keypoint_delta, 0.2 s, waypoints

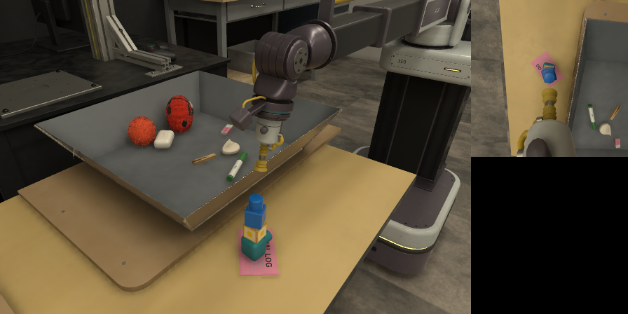R 42 331 505, -15 98 -16, -92 -8 38, 40. Camera 519, 0 52 85, 100 1 0

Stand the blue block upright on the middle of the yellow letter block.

R521482523473492471475485473
